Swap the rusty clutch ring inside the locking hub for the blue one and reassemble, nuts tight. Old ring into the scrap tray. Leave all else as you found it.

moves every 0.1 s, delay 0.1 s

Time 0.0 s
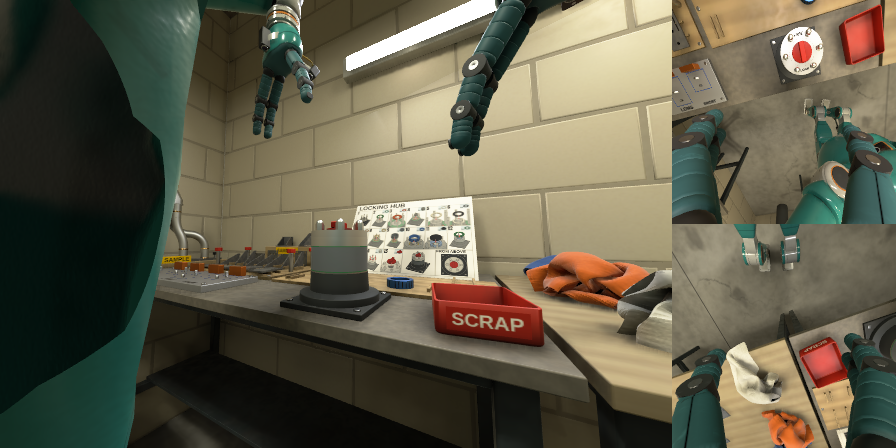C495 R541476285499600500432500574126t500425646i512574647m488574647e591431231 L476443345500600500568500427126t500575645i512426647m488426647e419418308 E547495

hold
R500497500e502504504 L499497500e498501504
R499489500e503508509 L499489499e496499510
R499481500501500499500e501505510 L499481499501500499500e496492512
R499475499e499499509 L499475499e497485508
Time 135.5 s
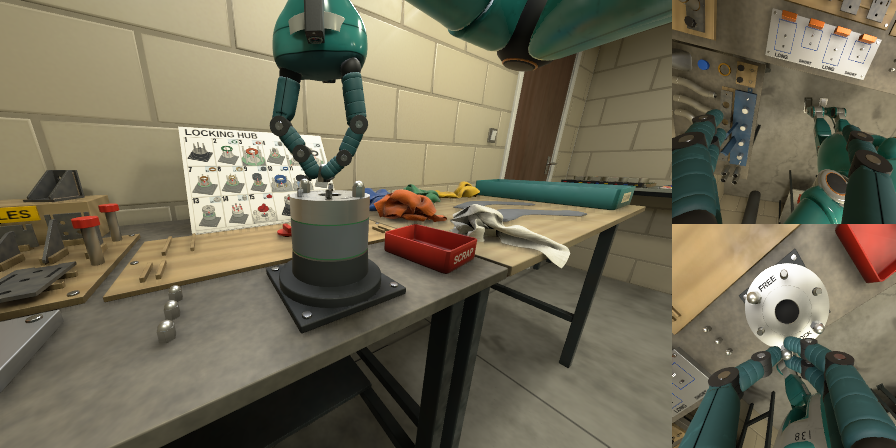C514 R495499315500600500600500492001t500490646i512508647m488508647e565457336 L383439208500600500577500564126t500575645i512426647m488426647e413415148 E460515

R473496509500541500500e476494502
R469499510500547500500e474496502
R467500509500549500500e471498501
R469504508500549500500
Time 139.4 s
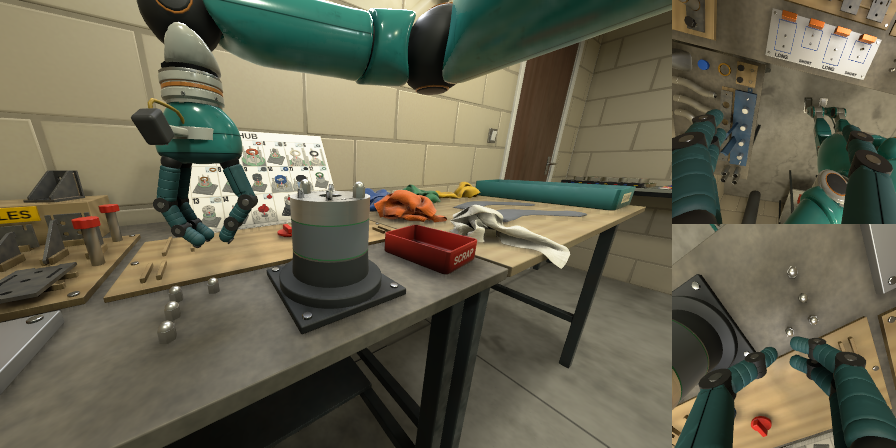C514 R461520321500600500400500502014t500483645i512515646m488514646e533463336 L383439208500600500577500564126t500575645i512426647m488426647e413415148 E460515

R512477501500549500500
R513477501500549500500
R513477502499550500500e512482499
R513477502499550500500
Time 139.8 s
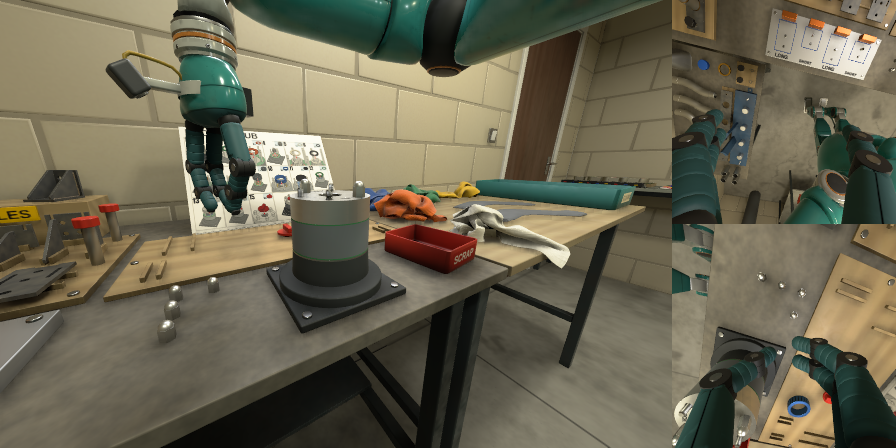C514 R466510321500600501428499569017t500483645i512517646m488517646e538458337 L383439208500600500577500564126t500575645i512426647m488426647e413415148 E460515

R514478502500549500500
R516483504500549499500
R518486506500549500500
R521490508500549500500
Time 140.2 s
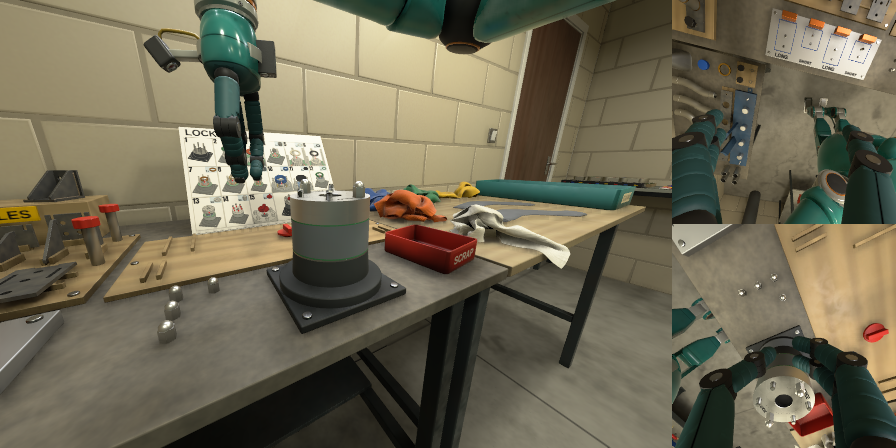C514 R472500322500600500495500600017t500483645i512517646m488517646e544451336 L383439208500600500577500564126t500575645i512426647m488426647e413415148 E460515

R523494510500550500500e526491498
R524498511500550500500e525492497
R522501510500547500500e525494497
R518505509499534500500
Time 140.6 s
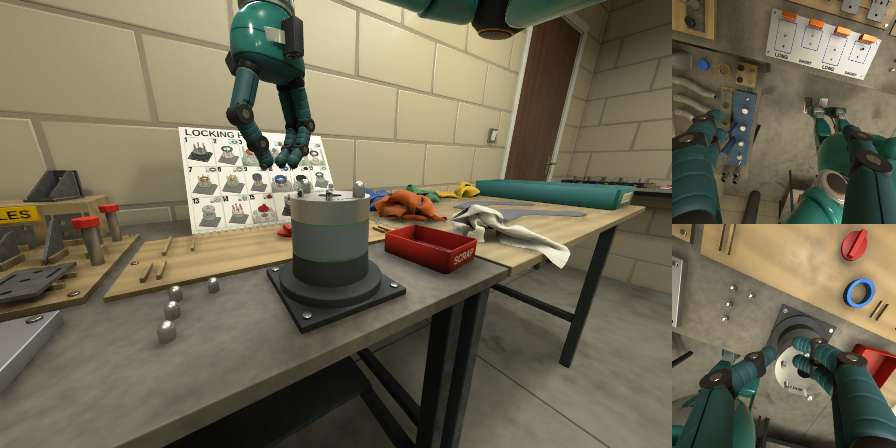C514 R482497326500600500564500577017t500483645i512517646m488517646e555448335 L383439208500600500577500564126t500575645i512426647m488426647e413415148 E460515

R514506507500520500500
R508504504500509500500
hold
hold
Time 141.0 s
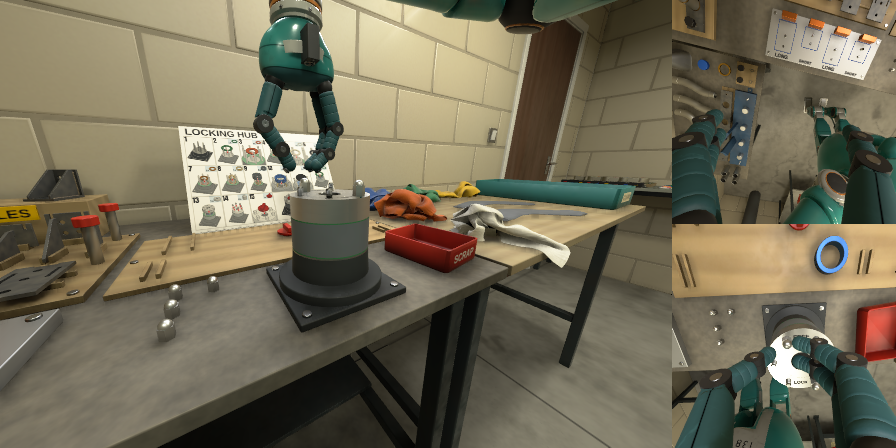C514 R488499329500600500587500549017t500483645i512517646m488517646e562447335 L383439208500600500577500564126t500575645i512426647m488426647e413415148 E460515

R499500500500500499500
hold
R500500500
R500501500
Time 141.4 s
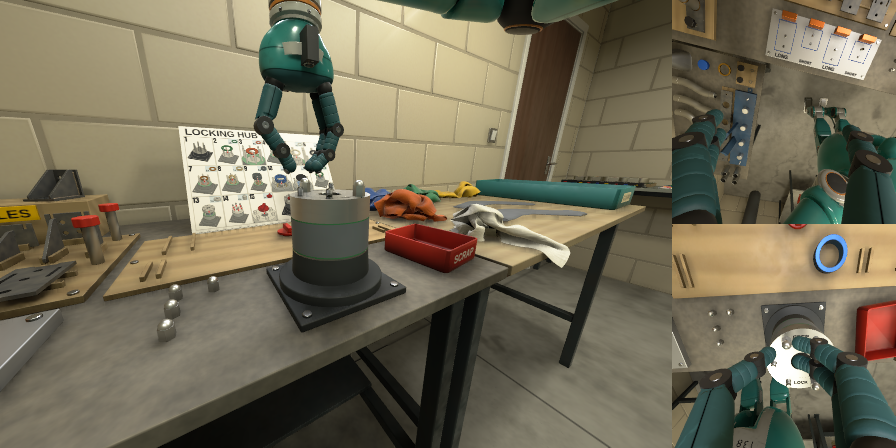C514 R488499329500600500587500549017t500483645i512517646m488517646e562447335 L383439208500600500577500564126t500575645i512426647m488426647e413415148 E460515

R500507500
R500512500
R500513500
R500511500t500504500i500497500m500497500
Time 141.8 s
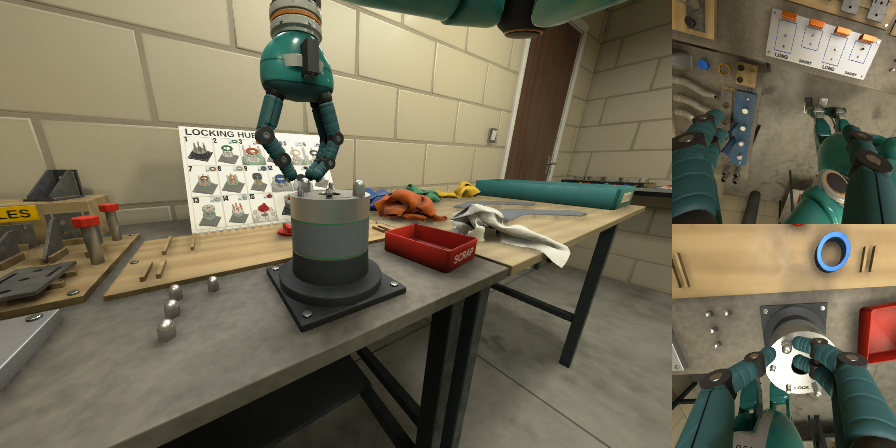C514 R488502329500600500587500549017t500483645i512517646m488517646e562448335 L383439208500600500577500564126t500575645i512426647m488426647e413415148 E460515

R500507500t500505500i500496500m500496500
hold
Rt500505500i500496500m500496500
Rt500505500i500496500m500496500
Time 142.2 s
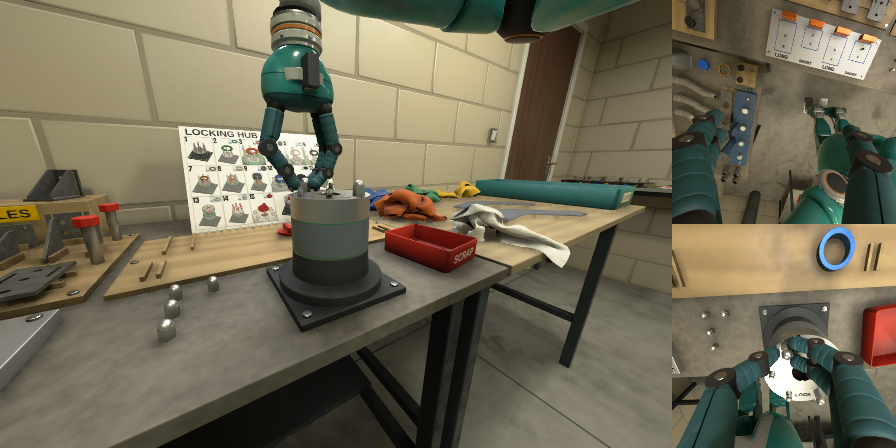C514 R488505329500600500587500549009t500487645i512514646m488513646e562449335 L383439208500600500577500564126t500575645i512426647m488426647e413415148 E460515

Rt500505500i500496500m500496500
Rt500499500i500496500m500496500
R500500500i500495500m500501500
Ri500495500m500501500
Ri500494500
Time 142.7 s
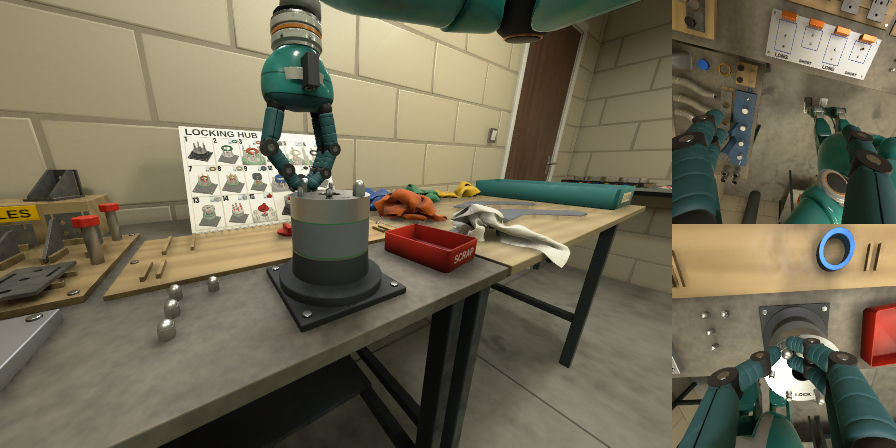C514 R488505329500600500587500549005t500488646i512510647m488510647e562449335 L383439208500600500577500564126t500575645i512426647m488426647e413415148 E460515

Rt500504498i500498498m500497499
Rt500508497i500495497m500494498
R500500499500496500500t500509497i500495497m500493498
R500500499500477500500t500507497i500494497
R501499499500456500500m500496498
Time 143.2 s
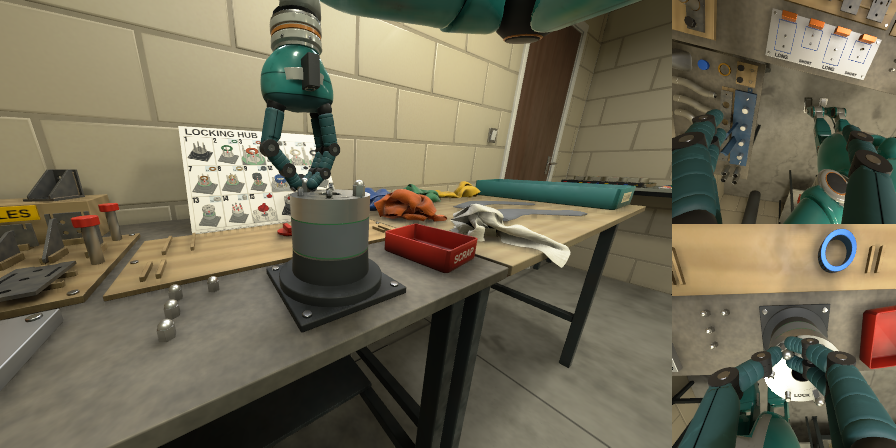C514 R488505329500600500584500555001t500490645i512509647m488509646e562449335 L383439208500600500577500564126t500575645i512426647m488426647e413415148 E460515

R501499499500447500500e502501500
R501500499500446500500
R501500500500445500500t500507497i500494497m500495498
R501499500500445500500t500506498i500495498
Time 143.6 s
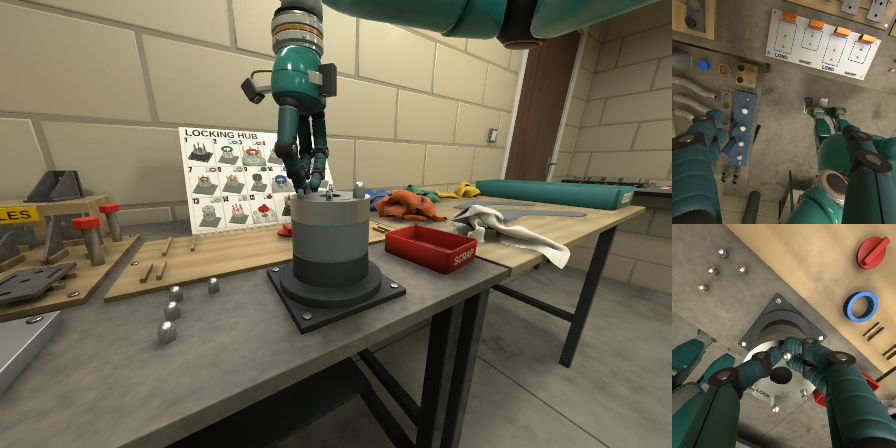C514 R489506329500600500520500598001t500490645i512508646m488509646e562451335 L383439208500600500577500564126t500575645i512426647m488426647e413415148 E460515

R501499501500445500500t500507497i500494498
R501499501500445500500t500506498i500495499e502501500
R501499501500445500500t500508497i500495498
R501499501500445500500t500509496i500494497m500494498
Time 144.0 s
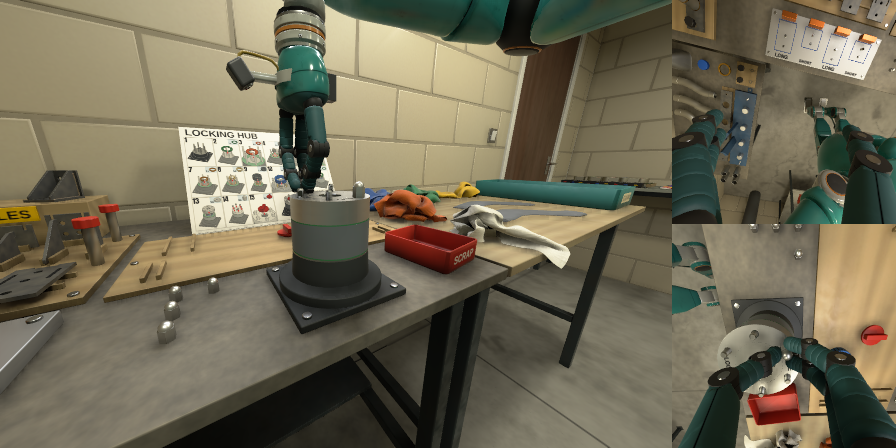C514 R489505329500600500441500581001t500490645i512508646m488509646e563453336 L383439208500600500577500564126t500575645i512426647m488426647e413415148 E460515

R500500501500445500500t500508497i500495498m500495499
R500500502500445500500t500509496i500494498m500494498e500501500
R500499502500445500500t500510495
R499500501500445500500i500493497
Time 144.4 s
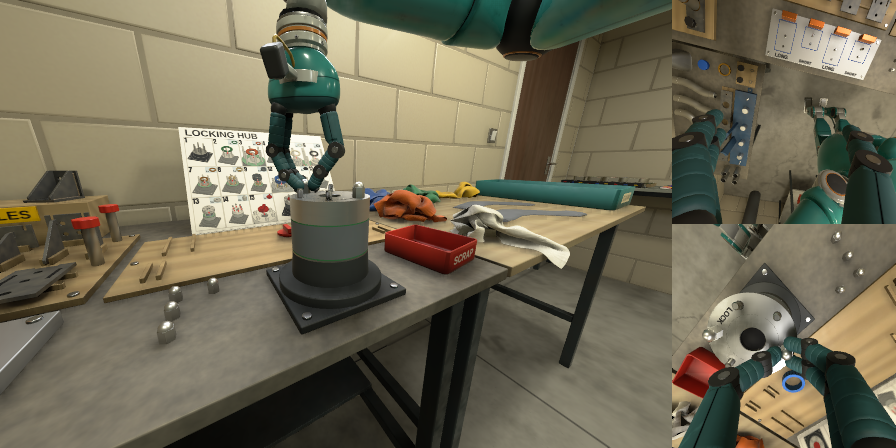C514 R490505329500600500401500511001t500490645i512508647m488508646e563454336 L383439208500600500577500564126t500575645i512426647m488426647e413415148 E460515

R499500501500445499500m500494497
R499499501500445500500i500494497
R498499501500445500500e499503501
R498499501501445500500
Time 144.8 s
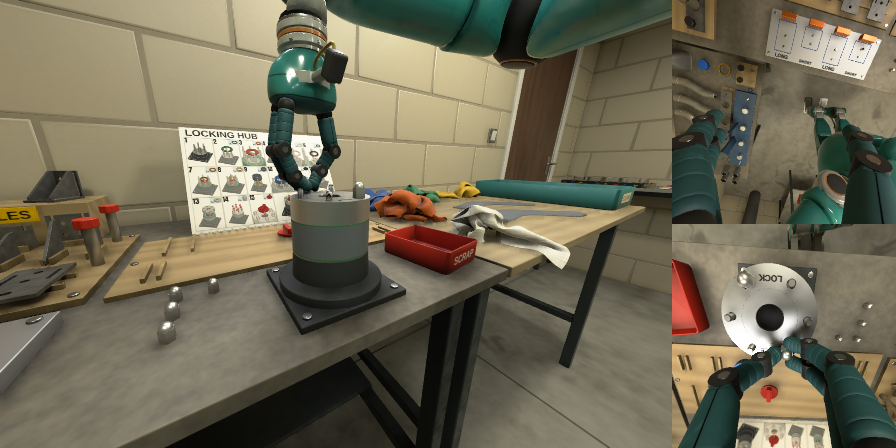C514 R489505330500600500425500434001t500490645i512508646m488508646e563456336 L383439208500600500577500564126t500575645i512426647m488426647e413415148 E460515

R498499500501445500500
R498499500500445500500e498503501
R498499500500445500500
R498499499500445500500
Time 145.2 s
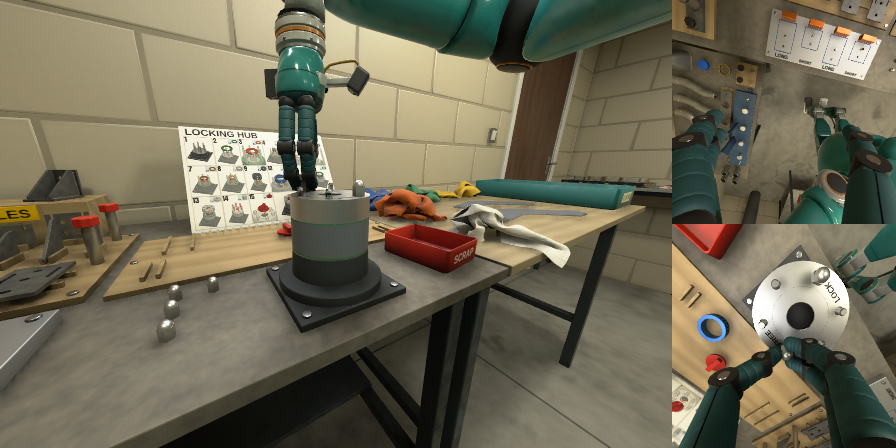C514 R489505330500600500499500400001t500490645i512508646m488508646e562457337 L383439208500600500577500564126t500575645i512426647m488426647e413415148 E460515

R498499499500445500500e497501500
R498500499500445500500
R498500498501444500500
R499499498500448500500
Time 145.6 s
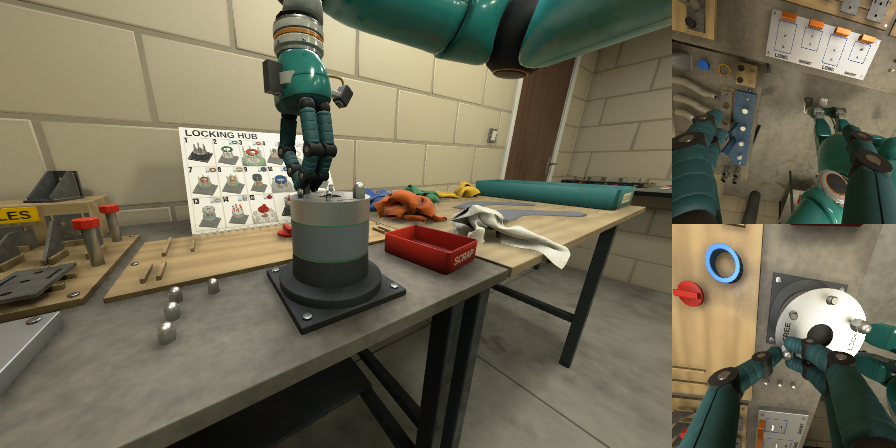C514 R488506330500600500573500432001t500491645i512508646m488509646e561459337 L383439208500600500577500564126t500575645i512426647m488426647e413415148 E460515

R499499499500468500500
R500499499500489500500
Rt500506498i500496499m500495499
hold
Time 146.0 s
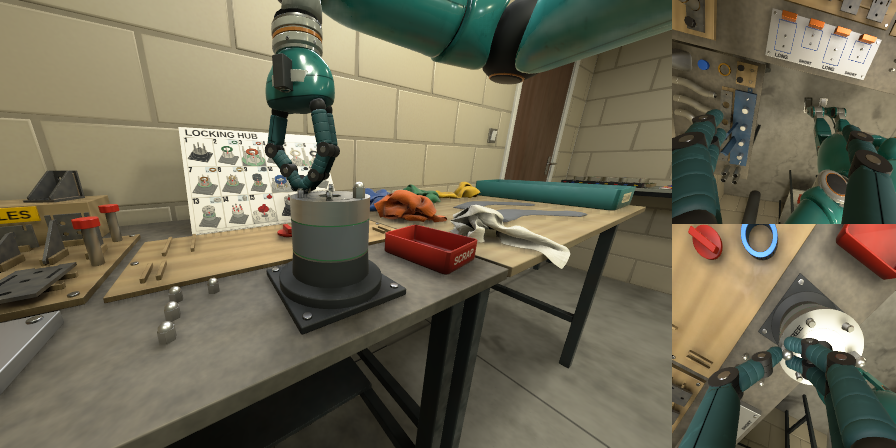C514 R488505330500600500594500465001t500490645i512508647m488509646e561461337 L383439208500600500577500564126t500575645i512426647m488426647e413415148 E460515

Rt500505498i500497499m500496499
R500500500500499500500t500502499i500499499m500499499
Rt500500499i500501499m500501499
R500501499t500498500i500502500m500502500
R501500499500505500500t500497500i500503500m500503500
R501499500500525500500t500496500i500504500m500505500e501494499
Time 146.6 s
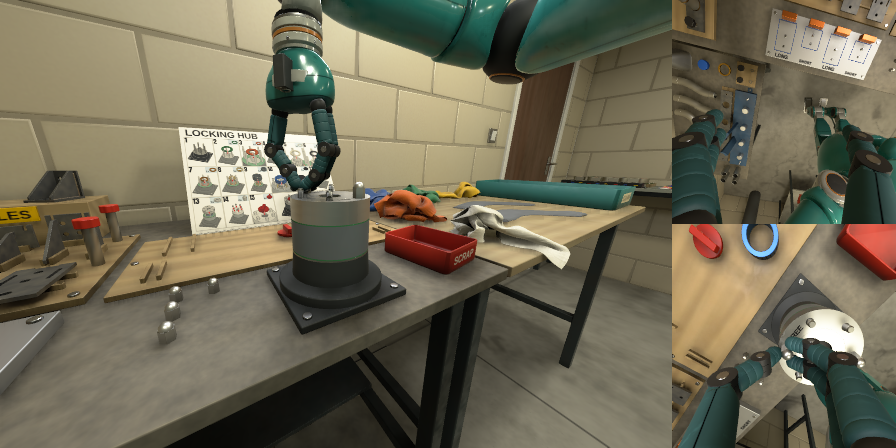C514 R488505330500600500594500466004t500489645i512510646m488510646e561461337 L383439208500600500577500564126t500575645i512426647m488426647e413415148 E460515

R501497501500546500500t500494500i500507500m500506500
R501498501500556500500t500496500i500507500
R501500500500558500500i500505500
R501500500500558500500i500501500
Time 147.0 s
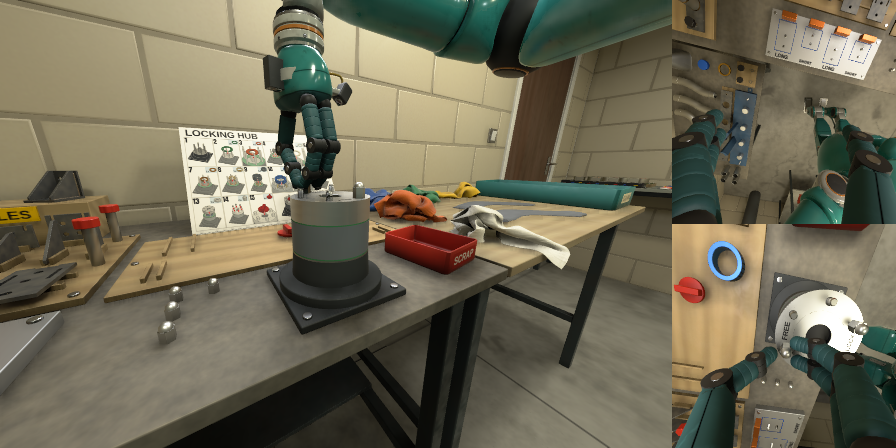C514 R489505330500600500560500420015t500483645i512516646m488515646e562459337 L383439208500600500577500564126t500575645i512426647m488426647e413415148 E460515

R501499500500557500500e502494499
R501500500500557500500
R501500500500558500500
R501500500500558500500
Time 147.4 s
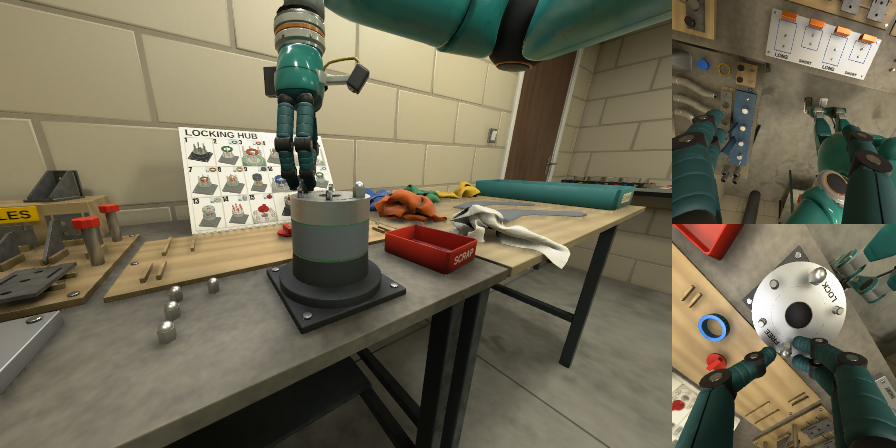C514 R489505330500600500477500403017t500483645i512517646m488516646e562457337 L383439208500600500577500564126t500575645i512426647m488426647e413415148 E460515

R500500499500558500500e502494499
R500500499500557501500
R501500499500557500500
R500500499500558500500
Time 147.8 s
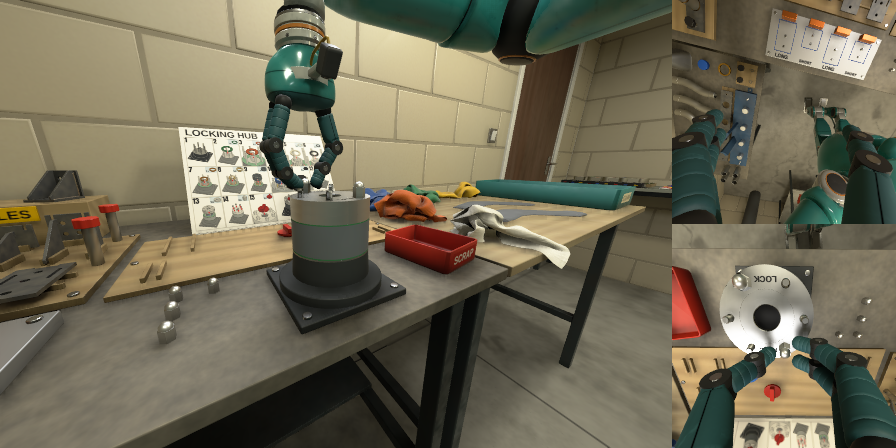C514 R489505330500600500411500455017t500483645i512517646m488516646e563455336 L383439208500600500577500564126t500575645i512426647m488426647e413415148 E460515

R500500499500558500500e501494499
R500500499500558501500
R500499499500557501500
R499499499500557500500
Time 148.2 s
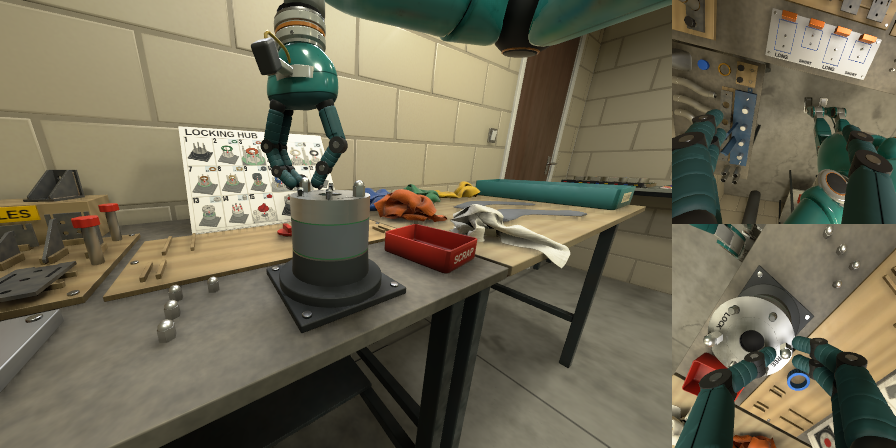C514 R489504329500600500408500540017t500483645i512517646m488516646e563453336 L383439208500600500577500564126t500575645i512426647m488426647e413415148 E460515

R499500500500558500500
R499501500500558500500e500495499
R499501500500558500500
R499500500500558501500
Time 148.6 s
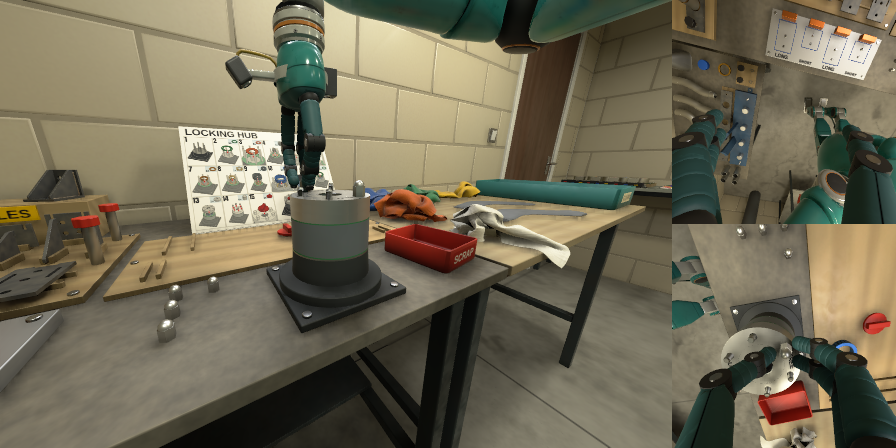C514 R489504329500600500471500596017t500483645i512517646m488516646e562452336 L383439208500600500577500564126t500575645i512426647m488426647e413415148 E460515

R499501499500557501500
R499501500500557500500e498495499
R499502500500554500500t500504500i500496500m500497500
R499501500500534500500m500496500
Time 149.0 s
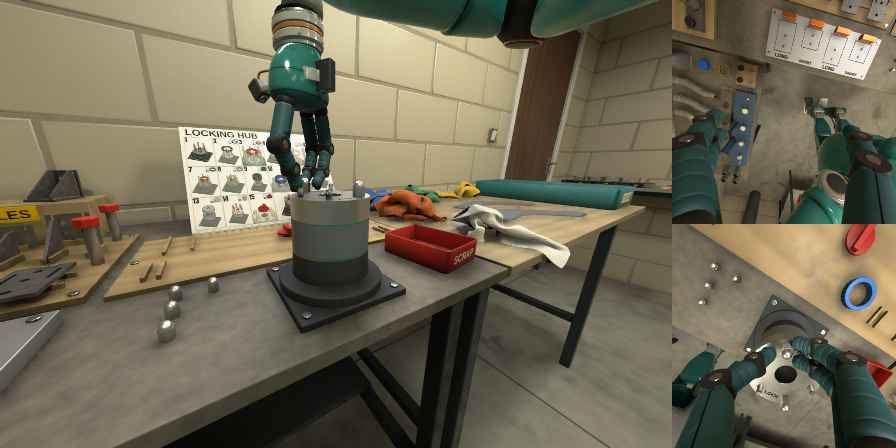C514 R488505329500600500555500584017t500483645i512517646m488516646e562450335 L383439208500600500577500564126t500575645i512426647m488426647e413415148 E460515

Rt500505500i500495500
Rt500505500i500495500m500496500
R500500500500500500500t500505500i500495500m500496500
Rt500505500i500495500m500496500
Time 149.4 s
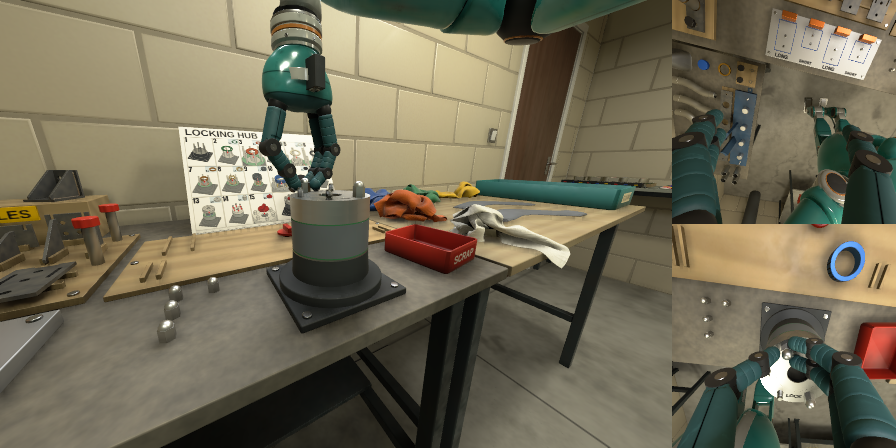C514 R488505329500600500577500564007t500488645i512512646m488513646e562450335 L383439208500600500577500564126t500575645i512426647m488426647e413415148 E460515

Rt500499500i500499500m500495500
Rm500495500
Ri500501500m500494500
Rt500503499i500498499m500498499
Rt500507498i500495498m500496498
Rt500509497i500493498m500495497
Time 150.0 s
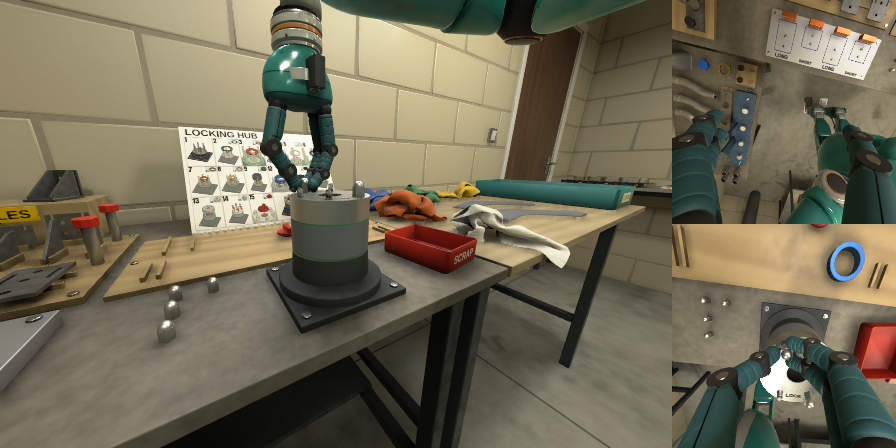C514 R488505329500600500577500564004t500489646i512510647m488509647e562450335 L383439208500600500577500564126t500575645i512426647m488426647e413415148 E460515

R500500500500496500500m500494497
R500500500500476500500i500494498
R501500499500454500500e501501500
R501500499500444500500
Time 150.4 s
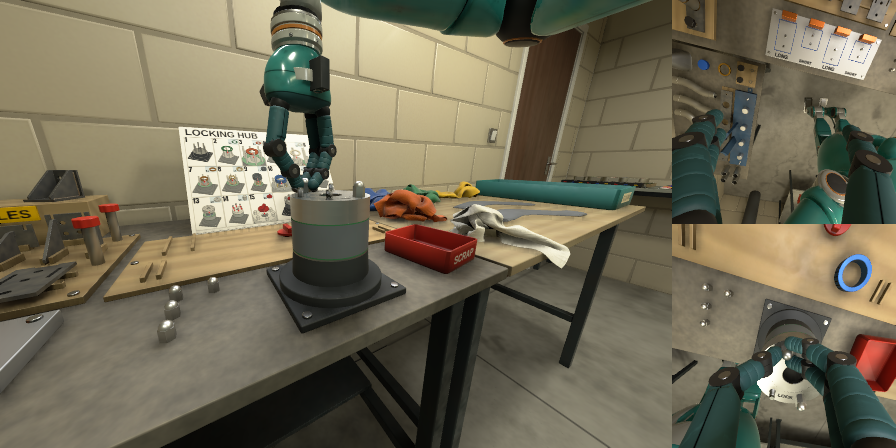C514 R488505329500600500559500581001t500490645i512509647m488508647e562450335 L383439208500600500577500564126t500575645i512426647m488426647e413415148 E460515

R501500500500443500500
R501500500500443500500t500508496i500493497m500493497
R501500501500442500500t500507497i500494498m500494498e501501500
R501500501500442500500
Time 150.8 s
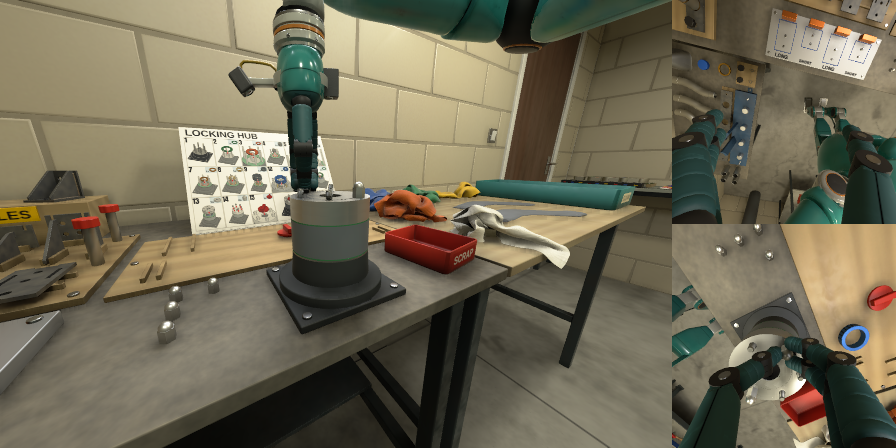C514 R489505329500600500477500597001t500490645i512509647m488508647e563452336 L383439208500600500577500564126t500575645i512426647m488426647e413415148 E460515

R501500501500442500500t500509496i500494497m500494497
R501500501500443500500t500510496i500493497m500493497
R500500501500443500500
R500500501500442500500e499501500
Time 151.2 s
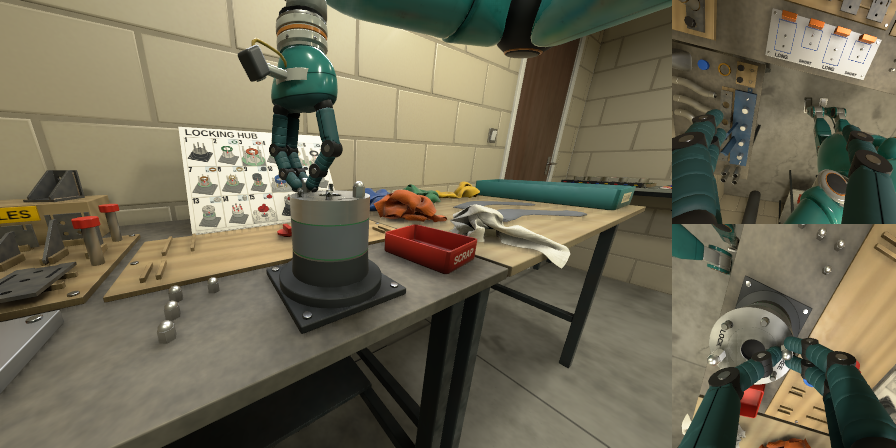C514 R490505329500600500411500545001t500490645i512508646m488508646e563453336 L383439208500600500577500564126t500575645i512426647m488426647e413415148 E460515

R499500501500442500500
R499500501500442500500
R499500501500442500500
R498500501501443499500
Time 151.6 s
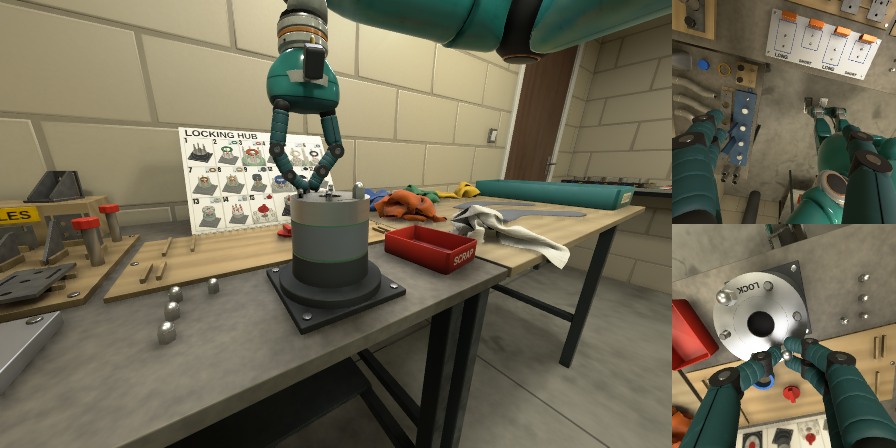C514 R490505330500600500408499460001t500490645i512508646m488508646e563455336 L383439208500600500577500564126t500575645i512426647m488426647e413415148 E460515

R498500501501442500500e497503501
R498500501500442500500
R498500500500442500500
R498500500500442500500e498503501
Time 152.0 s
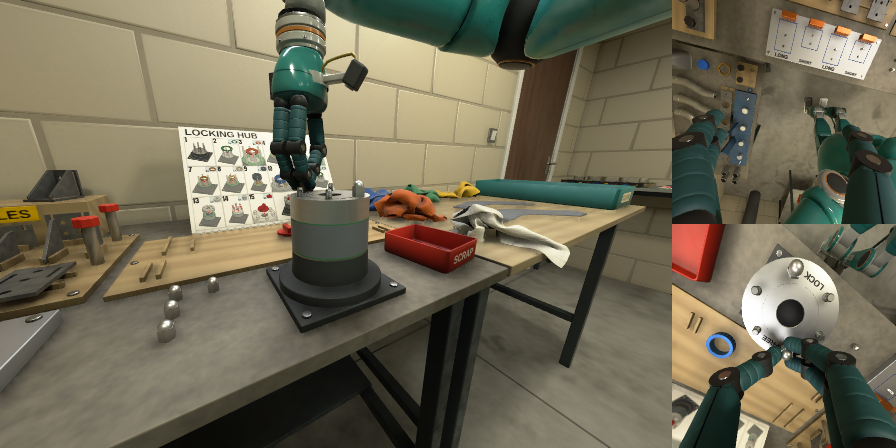C514 R489505330500600500472500404001t500490645i512508646m488508646e562456337 L383439208500600500577500564126t500575645i512426647m488426647e413415148 E460515

R498500499500442500500
R498499499500443500500
R498500499500443500500e498501500
R499500498501442500500
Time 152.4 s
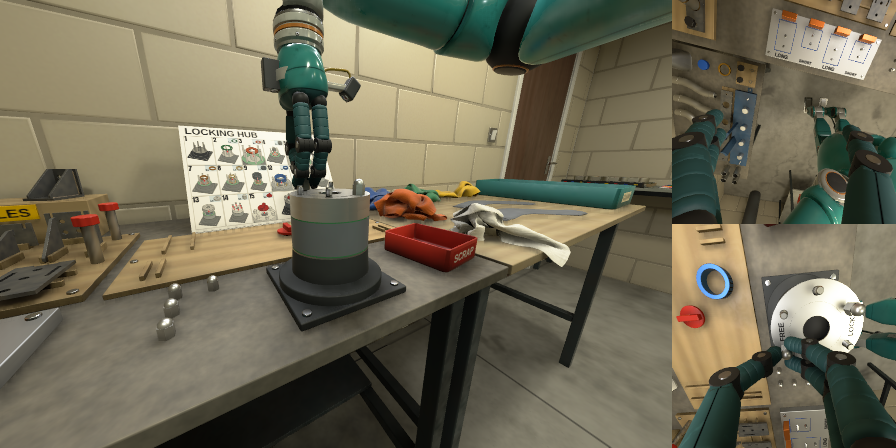C515 R488504330500600499555500417001t500490645i512508646m488508646e562458337 L383438208500600500577500564126t500575645i512426647m488426647e413415148 E460515

R499500498501446500500
R499500499500467500500
R500500500500489500500
R500500500500498500500t500509496m500495498
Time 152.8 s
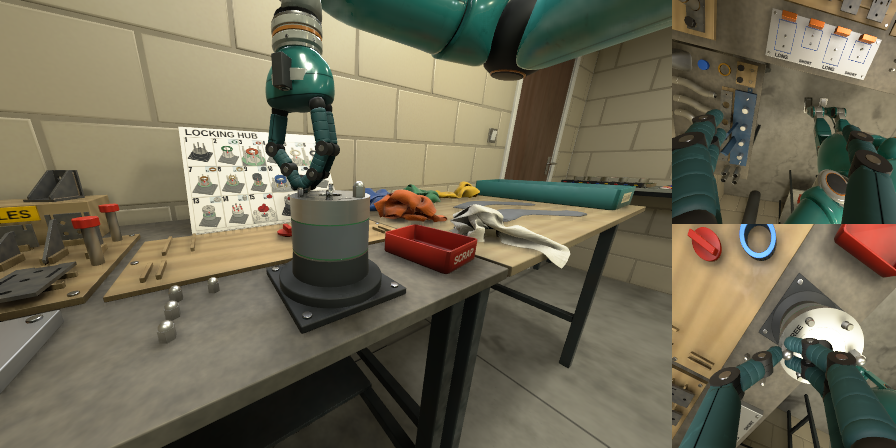C514 R488505330500600500593500464000t500491645i512509647m488508646e561459337 L383439208500600500577500564126t500575645i512426647m488426647e413415148 E460515

Rt500507497i500494498m500496499
hold
Rt500505498i500496498m500497499
R500500500500499500500t500502499i500498499m500499499
Rt500499500i500501500m500500499
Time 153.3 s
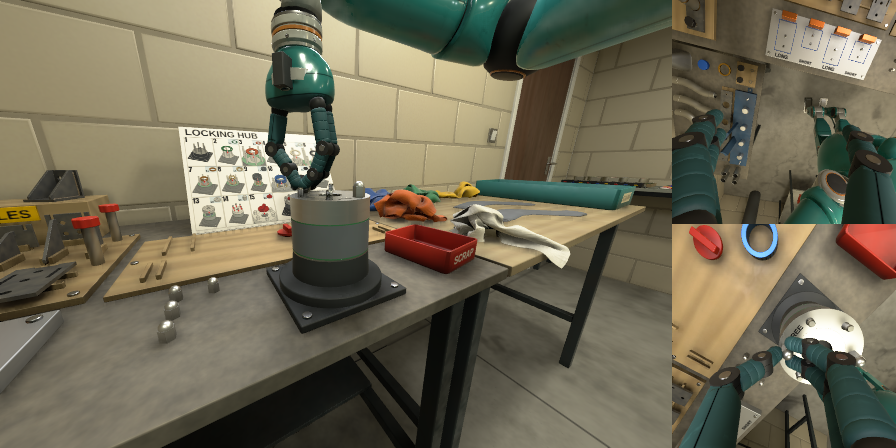C514 R488505330500600500594500465001t500491645i512509647m488508647e561460337 L383439208500600500577500564126t500575645i512426647m488426647e413415148 E460515

R501500500t500498500i500502500m500502500
R501500499500505500500t500497500i500503500m500503500
R501499500500526500500t500496500i500504500m500505500
R501498501500546500500t500493500i500507500m500507500
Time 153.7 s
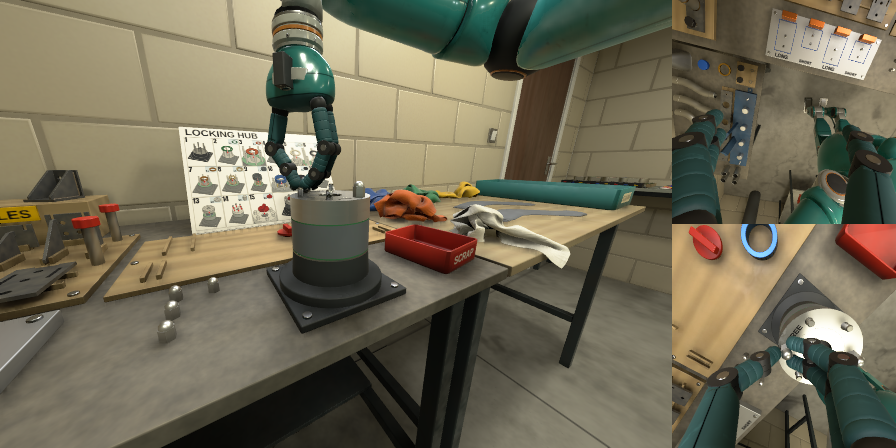C514 R488505330500600500593500463005t500488646i512511647m488510647e561460337 L383439208500600500577500564126t500575645i512426647m488426647e413415148 E460515

R501499501500555500500t500495500e501494499
R501500500500557500500i500503500m500503500
R501500500500558500500
R501500500500558500500
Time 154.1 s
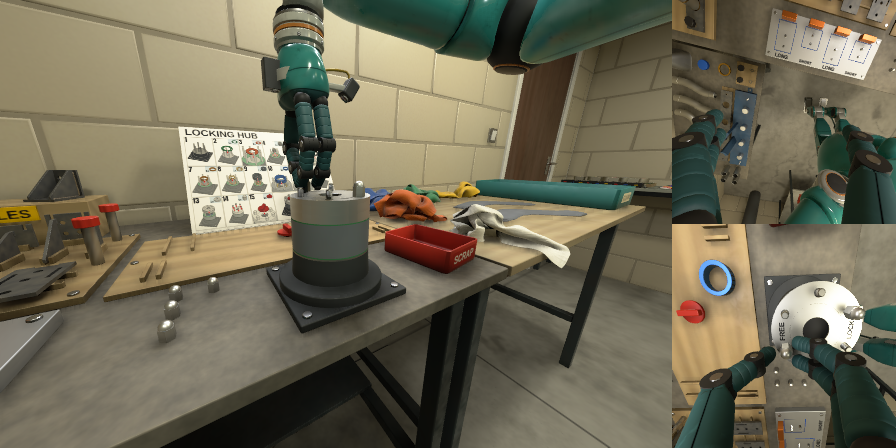C514 R489504330500600500541500409017t500482646i512517647m488516647e562458337 L383439208500600500577500564126t500575645i512426647m488426647e413415148 E460515

R500500500500557500500e502494499
R500500500500557501500
R501499500500558501500
R502500499499558500500
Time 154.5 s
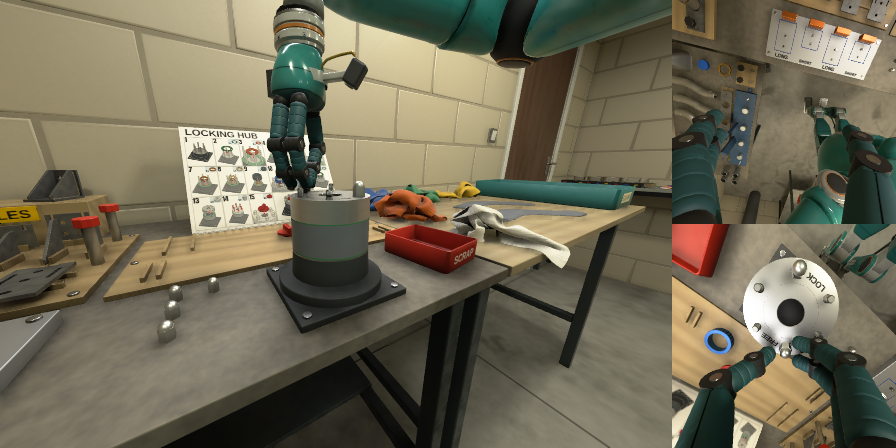C514 R489504330500600500457500410017t500482646i512517647m488516647e562456336 L383439208500600500577500564126t500575645i512426647m488426647e413415148 E460515

R501500499499558500500
R500500499500558500500e500495499
R500500499500557500500
R500500499500557500500
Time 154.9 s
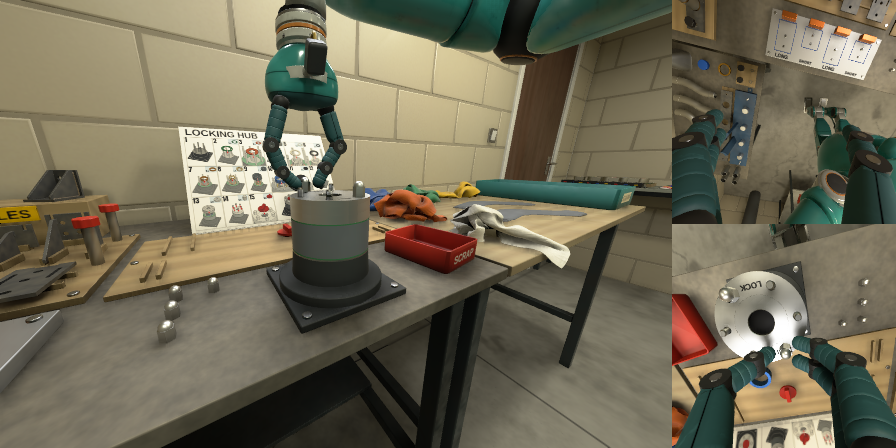C514 R489504330500600500403500476017t500482646i512517647m488516647e563455336 L383439208500600500577500564126t500575645i512426647m488426647e413415148 E460515

R500500499500558500500e500494499
R499500499500558500500
R499500499500558500500
R499500500500557501500
